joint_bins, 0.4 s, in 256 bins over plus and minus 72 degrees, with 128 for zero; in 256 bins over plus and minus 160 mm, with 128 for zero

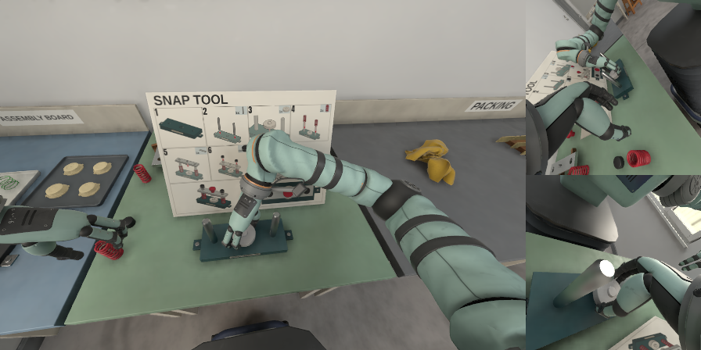R joints 73 37 -48 109 136 -105 -18, 384 -12 843, -2 0 -100, -69 72 2, 47, tips 12 9 104, 18 67 105, 3 69 105. L joints 54 117 -32 140 148 -53 -25, 355 229 934, 0 0 -100, -26 97 0, 43, tips 13 -11 105, 18 -67 105, 3 -68 106. Torso joints 139. Base. Camera 220 -12 1242, 64 -13 -76, -15 -99 4

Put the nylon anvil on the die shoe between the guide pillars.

127 128 128 128 128 128 128 100 128 128 128 128 128 128 128 127 128 128 128 128 128 128 128 128 137 128 128 128 128 128 128 128 128 128 128 128 128 128
